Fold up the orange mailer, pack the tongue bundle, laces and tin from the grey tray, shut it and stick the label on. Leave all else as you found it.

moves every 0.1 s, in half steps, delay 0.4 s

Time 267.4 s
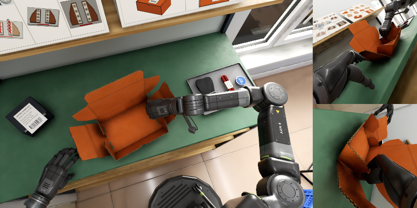C567 R500687323474580555409499458000t512543624i516554625m506545563r490543556l478542551e610657321 L431682265523580556470560426086t515504625i521405627m504401625r488400622l472401605e428659147

L551486529483494506500i501500500m500499500
L539496520483488506500
L530502513482484504500
L521506505487480505500
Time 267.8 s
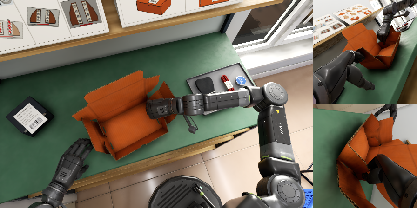C567 R500687323474580555409499458000t512543623i516554625m506545563r490543556l478542551e610656321 L444678272522581554469558425088t515505624i521402625m504402626r488401622l472400605e426657152

L516506498492478507500
L514504493495476510500t500501500i501499500r500499500
L516504492496476512500
L517506494497472510500t500503500i502498501m500497500r500497500l500498499
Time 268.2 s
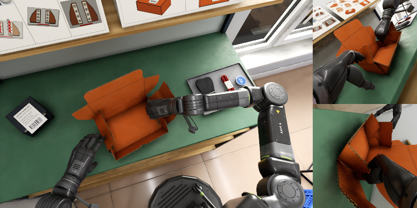C567 R500687323474580555409499458000t511543623i516554625m506545563r490543556l478542551e610657321 L451677275514588546474548416089t515505625i520401625m504401626r488401622l472401605e425650157

L519508493496466508500i502498501e497502516
L521506494498462505500t500503499i503498500m500496500r500496500l500497498e496502529
L523504498497460503500i503499500l500498499
L522504503497460503500
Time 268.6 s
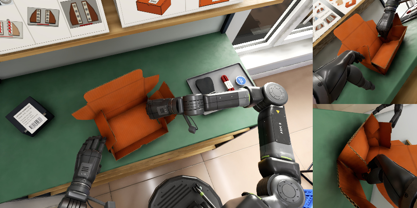C567 R500687323474580555409499458000t511543623i516554625m506545563r490543556l478542551e610657321 L454677273500589545486545412091t515506625i520399625m504401626r488400622l472401605e425647156

L521504505495460504500
L520504508495460504500
L519502510495458504500e499492604
L519502512495458504500i502500500e506488612
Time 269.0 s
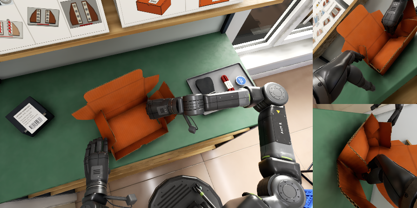C567 R500687323474580555409499458000t511543623i516554625m506545563r490543556l478542551e610656321 L458677272485589543509544411096t515509624i521396625m504397626r488396622l472397603e424648162

L518504515495458504500e516488615
R498532505 L516504515494460502500i502500500
L516504515492460503500i502500500
L508504516494468502500e532482582
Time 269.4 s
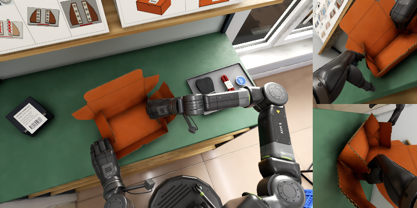C567 R500687323474580555409499458000t511543623i516554625m506545563r490543556l478542551e610656321 L461677272471589535533544417096t515510624i521396625m504397626r488396622l472397603e423648180

L497506520497482503500e520474544
L487506522497494503500e507480514
L482504528i502501500e505492507
L481504530497498503500e503498509
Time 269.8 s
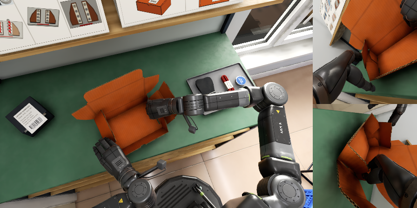C567 R500687323474580555409499458000t511543623i516554625m506545563r490543556l478542551e610656321 L465677274461589524555543428096t515510624i521396625m504397626r488396622l472397603e428646202

L480502533498498505500e506498511
L482502532498498505500
L483504529i501501501
L489506527496500501500i501503501
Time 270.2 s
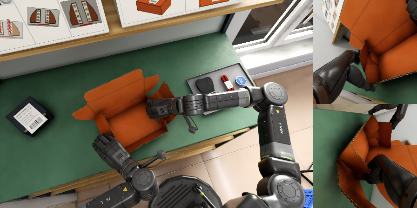C567 R500687323474580555409499458000t511543623i516554625m506545563r490543556l478542551e610657321 L463677279458588522558544431096t515510623i521397625m504397626r488396622l472397603e431642208

L494508524492498501500i501504501
L499510522486498497500t501498501i501505501
L506516521482500492500t502497501
L509520518478500487500t503495501i502505501
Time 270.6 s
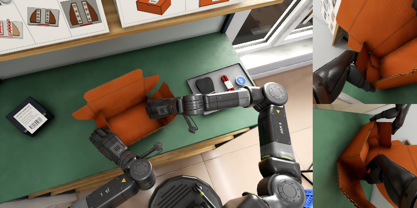C567 R500687323474580555409499458000t511543623i516554625m506545563r490543556l478542551e610656321 L459677284455587520557545432096t515511623i522396625m504397626r488396622l472397603e432642210

L510526516476500485500i503505502
R498534505 L507526513479500488500t504495501i504507502
Lt504496501i504508502
Lt504496501i505508502
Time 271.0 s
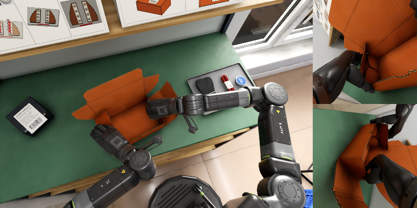C567 R500687323474579555409499458000t511543623i516554625m506545563r490543556l478542551e610656321 L460678287457590511559537429096t513512623i519399625m504397626r488396622l472397603e434641213

L498516505t505497501
Li505508502m501500500
Lt505497501i505509502
hold
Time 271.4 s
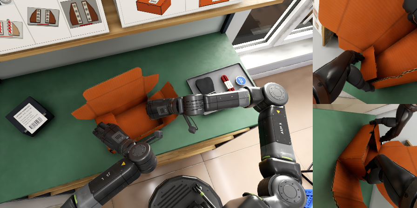C567 R500687323474579555409498458000t511543623i516554625m506545563r490543556l478542551e610657321 L462679288461592503561529426096t514509623i519400625m503396625r488396622l472397603e436642216

Li504509502
L499518504t505496501
L499520503i503509502
L497522503
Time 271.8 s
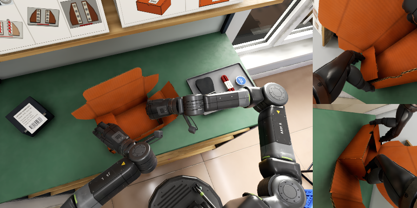C567 R500687323474579555409498458000t511543623i516554625m506545563r490543556l478542551e610657321 L462680288461592503561529426096t514510623i521401626m504396625r488396622l472397603e436642217

L497524503i501509502
L497526503t505497501m501502501
Li501508501
L494524502i500507501
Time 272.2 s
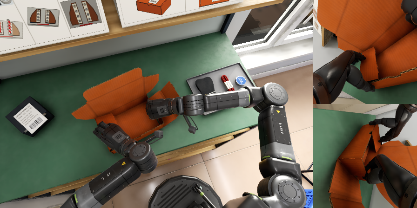C567 R500687323473579555409498458000t511543623i516554625m506545563r490543556l478542551e610657321 L462680289461592504561529426096t515509623i523402626m504395625r488396622l472397603e436642217

Li500506501m502504502
hold
Lt503496501m503505502
Li499505501
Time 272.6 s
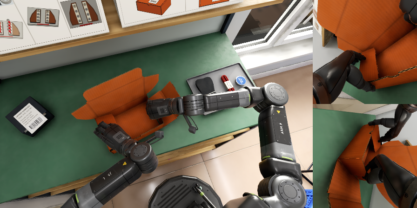C567 R501687323473579555409498458000t511543623i516554625m506545563r490543556l478542551e610657321 L462680289461592504561529426096t516510623i523403627m503394624r488396622l472397603e436642217

Lm503506502
L492526501t502496501
Li499505501m504507503
L492528501i499504501
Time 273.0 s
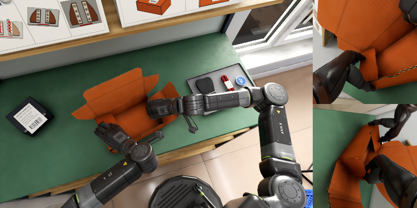C567 R501687323473579555409498458000t511543623i516554625m506545563r490543556l478542551e610657321 L462680289460592504560530426096t516510623i522403627m503394624r488396622l472397603e436642217

Lt502496501m505508503
R498530505t506524489i505475488
R498514501t502507498i502492498 Li499503500m504509502
R497500499t500499500i500501500 Lt502496501i500502500m503510502
R496492499t501498500 L491528499i500501500m502511502
R496486499t501501500i500498499
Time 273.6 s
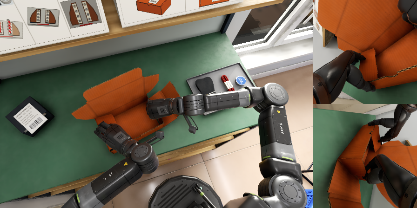C567 R501687323473579555409498458000t511543623i516554625m506545563r490543556l478542551e610657321 L463681289460591505560531426096t516510623i521403627m504393625r488396622l472397603e436642217

R497476499t501501499i500499499 Lm501512502
R497466499t500498499i499503499 L494522496m501512502
R497452499t502489499i499511499m500500502r500500503l500500502 L494524496i501500500m501513502
R498444501496498501500t504480500i499518499m500499507r500500504l501498505 Lm500513502
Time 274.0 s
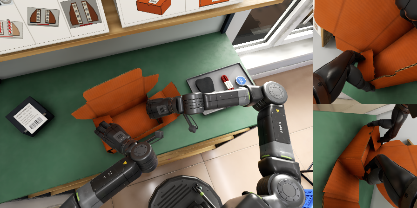C567 R501686323476581553409500458000t510540624i516556626m506545563r490543556l478542551e609656321 L462682290460592504560530426096t515510623i520404627m506393625r488396622l472397603e436643217

R506440506484498504500i499515501m500499505r500499504l500499503 L494526496m500514502
R517440513470496504500t502489501i499507501m500498506r500498506l501498505 Lm500515502
R532444518462494507500t501497501i500501501m500500506r500497504 L494528496
R542450523460494508500r500498503l501498503 Lm500516503
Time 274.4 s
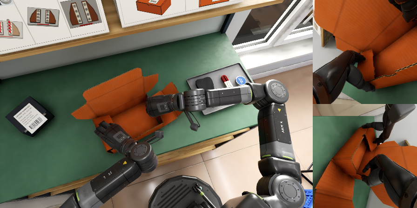C567 R501678322475581553409500458003t512535623i516562625m507545564r490543557l478542552e608653321 L462682290460592504560530426096t515510623i521403627m506393625r488396622l472397603e436643217

R551460524460496508500r500500502l500500502 Lm500517503
R553466524460494508500r500500502l500500502 L492526494m500518503
R556470525460494508500 Lm501519503
R551474524464494506500 L492528494t503497500m501520502
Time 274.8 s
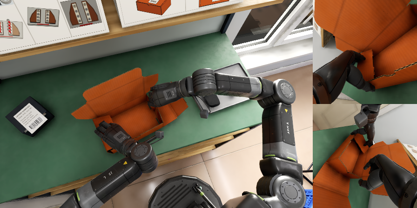C567 R506666324470589535411487456022t515521624i515573626m507543572r490540564l479540558e612650321 L462682290460591505560530426096t515509623i521403626m505393624r488396622l472397603e436643217

R531486515478498504500e523500492
Lm501521502
Lt503497501m501522503
hold
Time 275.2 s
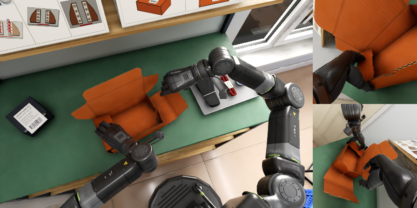C567 R518659328463593508414469459022t515521624i515573626m507544574r490540566l479539560e621651318 L462682290460591505559530426096t515509623i521403626m504392625r488396622l472397603e436643217

R496500501 Lm501523503
Lt503496501m501524502
hold
Li499500500m501525502
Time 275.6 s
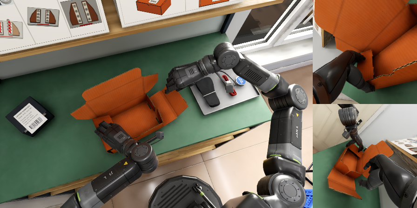C567 R520658329462593502415466461022t515521624i515573626m507544574r490540566l479539560e624651317 L462682290459591505559531426096t515510623i521403626m504393624r488396622l472397603e436643217

Rt500498500i500503500m500500502
Rt500490502i501512502m499500514r500499505l500499501 Lm502526502
Rt500478501i502520501m498516537r499505532l502496516
Rt500472499i505528499m497548548r497534553l498514542 Lt504496501i501500500m502527502
Rt500476497i503521497m498559536r496556549l493549546 Lm502528502
Ri504513497m500549515r498561525l492563527
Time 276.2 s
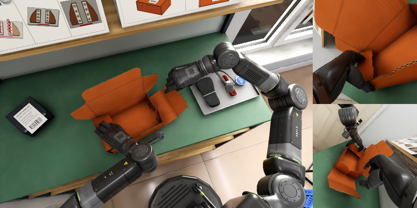C567 R520658329462593502415466461023t515520625i515574626m507543575r490540566l479539560e624651317 L462682290459591505559531426096t515510623i520403626m503393625r488396622l472397603e436643217

Rm500521501r501533505l495547505 Lm502529502
Rm500508500r501516498l499525493
Rm500503500r500507499l500510495 Lm502530501
Rr500506499l500506497
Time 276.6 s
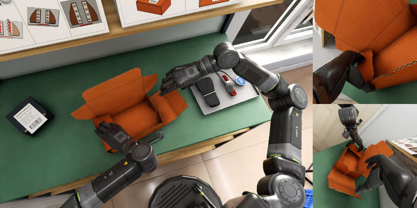C567 R520658329462593502415466461091t515491624i519604625m504592626r487579622l475565608e624651317 L462682290459591505559531426096t515510623i521403626m504393625r488396622l472397603e436643217

Rl500503498 Lm501531501
R500500500t500506502i500501500m500499500r500499500l500498501
R520508508492496507500t500511502i500496500m500493500r500493500l500492504
R545518520485494516500t500515501i500491500m500488500r500488500l500489505 Lm501532501
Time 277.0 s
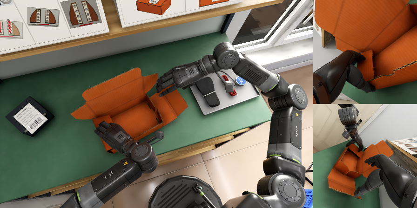C567 R520658329462593502415466461096t515488623i521601626m504606626r487605622l472602604e624651317 L462682290459591506559531426096t516510623i521403626m504394625r488396622l472397603e436643217

R563526528480494520500i500490500m500489500r500489500l500489504
R568526529478492523500t500509499i500491499m500489499r500489500l500491502 Li499500500
R563532526478492523500t500508500i500490500m500488500r500489500l500496501
R555540523478492523500t500507500i500496500m500490500r500490500l500498500
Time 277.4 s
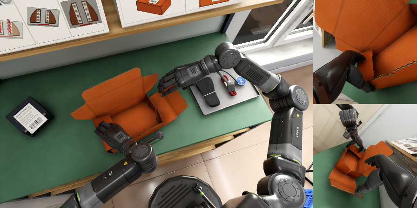C567 R523659330459591498416462460090t515495625i521599626m504602626r488602622l473597606e625652317 L462682290459591506559531426096t516510623i521403626m504394625r488396622l472397603e436643217

R540554517478492521500i500495500m500495500r500496500 Lm502532500
R523566511478492521500i500499500m500501500r500498500
R508574506484494514500t501509500i500495500m500499500r500499500e497548492 Li501496499
R499574503491496510500t501500500i501500500m500499500e491556493 Li501494499
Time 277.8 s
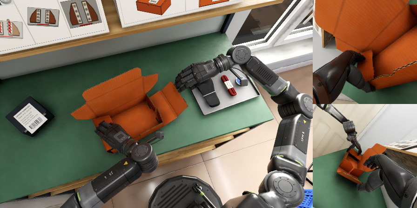C567 R536665335445582483426443464064t515508624i521586626m504587625r488588622l472587609e636658311 L462682290459591506559531426096t516511623i520403626m504394625r488396622l472397603e436643217

R483564493494498506500t500499500i500499500m500498500e485558493
R469548484496500506500i500501500e480556492 Li500497499
R455524474497500503500e476552494
R444500467e471546497
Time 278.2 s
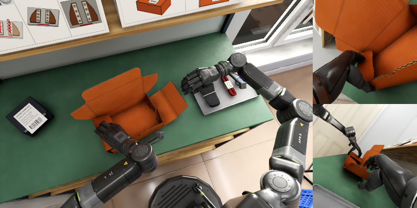C567 R541678337436571470437429469054t515514625i521582626m504585625r488584622l473586609e638665308 L462682290459591506559531426096t515511623i521401626m504395625r488396622l472397603e436643217

R433476462500500500500m500499500e467536503
R431458463 Lm500528501
R433454462501500497500
R436462463504500492500 Lm499528501
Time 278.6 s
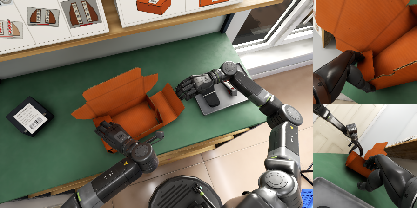C567 R535686333433567467440426471057t515511624i521583626m504583625r488584622l473586609e635677306 L462682290459591506559532425096t516510623i521397625m505397625r488396622l472397603e436643217

R438474465505500490500
R439486467507500489500
R444502469506500487500 Lm500527501
R449512471506500487500e471488515 Lt504495501
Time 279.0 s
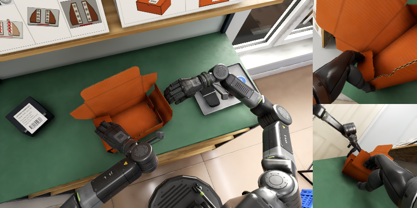C567 R521678326434568467439427470057t515511624i521583626m504583625r488584622l473586609e628681308 L462682290459591506559531425096t515511623i521397625m505397625r488396622l472397603e436643217

R460520476508500487500 Lm500527502
R465524481509500484500
R476520487506500487500 Lt503495501
Lm500526501
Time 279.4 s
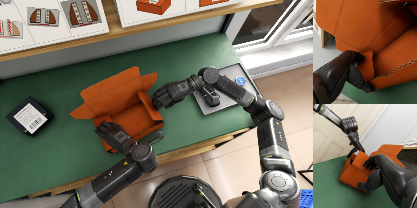C567 R510677319441575470433433467056t515511624i521582626m504583625r488584622l473586609e620680312 L462682290459591506559531425096t515510623i521397625m504397625r488396622l472397603e436643217

hold
hold
hold
hold
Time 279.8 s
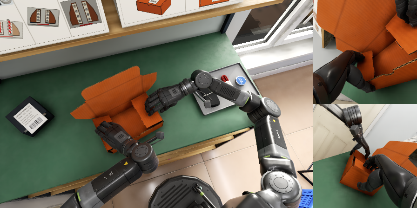C567 R505681316447581474428441465057t515511624i521583626m504583625r488584622l473586609e615677315 L462682290459591506558531425096t516510623i521397625m504397625r488396622l472397603e436643217

hold
Lm500525501
hold
Ri500500499
hold
Rm500499501
hold
Ri500500501 Lm500524501
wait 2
Rm501499500
Lm500523502
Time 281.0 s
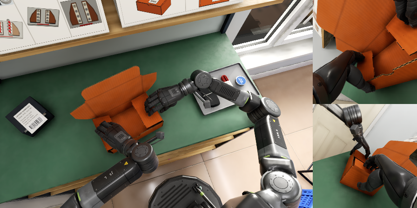C567 R505681316447581474428441465057t515511624i521583625m504583626r488584622l473586609e615677315 L462682290459591506558531425096t515510623i521397625m504397625r488396622l472397603e436643217

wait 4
R497502499
Rm500498499
Lm500522501
Ri500499499
Rm499497500
Lm500522502
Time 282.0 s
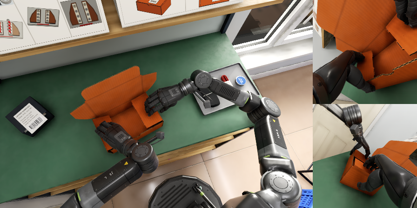C567 R505681316447581474428441465057t515511624i521583626m504584626r488584622l473586609e615677315 L462682290459591506558532425096t516510623i521397625m504397625r488396622l472397603e436643217

hold
hold
R496502501501500497500i500500501m500497500r500499500
R492504501504498494500m500496500 Lm500521502
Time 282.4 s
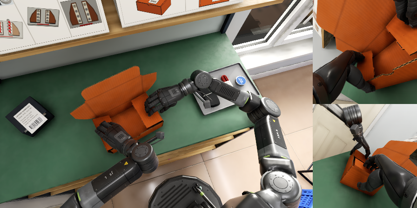C567 R505681316447581474428441465057t515511624i521583625m504584625r488584622l473586609e615678315 L462682290459591506558531425096t516510623i521397625m504397625r488396622l472397603e436643217

R485506501507494489500t500501500i500499501m500498500r500498500l500498500
R482510498507494485500t500505500i500496500r500494500l500494500
R483514495508498480500t500508500i500495500
R485516495511500477500
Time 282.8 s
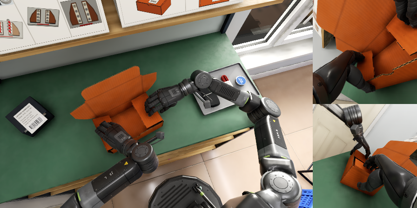C567 R505681316447581474427441464057t515511624i521583625m504584625r488584622l473586609e615677315 L463682290459591506558531425096t516510623i521397625m504397625r488396622l472397603e436643217

R487518494513500476500t500506499i500495499m500497499l500497500
R490516495514500474500t500505499i500495499m500496499l500496500
R492516496514500474500t500505499m500496500r500499500l500496500
R493512498516500473500i500496500m500497500l500497500
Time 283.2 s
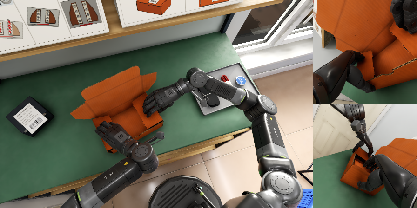C567 R503683316456587476423450459051t515515625i521581626m504582625r488579622l473580609e610675317 L463682290459591506559531425096t516510623i521397625m504397625r488396622l472397603e436643217

R496512499515500471500m500498500r500499500l500498500
R497510499515500471500t500504500i500496500m500498500r500499500l500498500
R498508501514500474500m500498500l500497500 Lm500520502
R501506502514500474500t500503500i500497500m500498500r500499500e473468508
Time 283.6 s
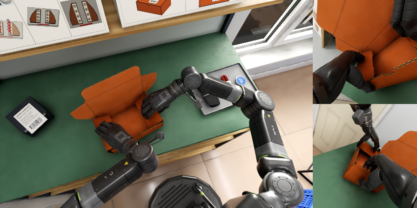C567 R502686315472595485416468455042t515521624i521576625m504578624r488577622l473576609e605670319 L463682290459591506559531425096t516510623i521397625m504397625r488396622l472397603e436643217

R501504504514500474500t500503500i500496500m500497500r500499500l500497500
R499504503515500471500
R498504501515500471500t500503500i500496500m500497500r500499500l500498500
R498502501510500481500i500496500m500497500r500499500l500498500
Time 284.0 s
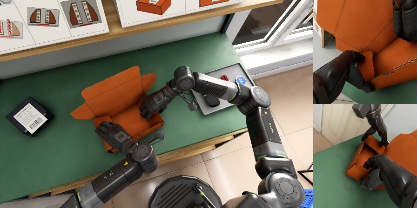C567 R503689316491600495412490453035t515524624i521574625m504576625r488576622l472574609e599665321 L463682290459591506559531425096t516510623i521397625m504397625r488396622l472397603e436643217

Rr500498500
R501504502
R498500501
Rr500499500
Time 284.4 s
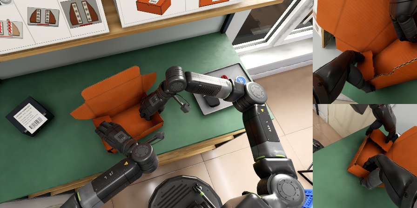C567 R504689316511599505412512453031t515527624i521572625m504573625r488575622l472571609e591658322 L463682290459591506559531425096t516510623i521397625m504397625r488396622l472397603e436643217

Rr500499500
Rt500503499i500495499m500497499r500498500l500498500
Lm500519502
Rm500497500
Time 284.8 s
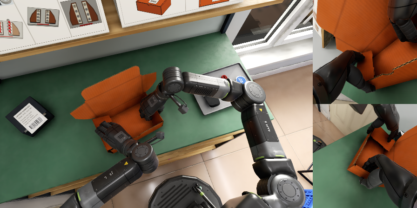C567 R504689316514599507413515454029t515528624i521571625m504573625r488574622l472569609e590657322 L463682290459591506559531425096t516510623i521397625m504397625r488396622l472397603e436643217

Rr500499500
hold
Rr500499500
Rr500498500
R503502501
R505504502
hold
R503502503499500503500r500498499
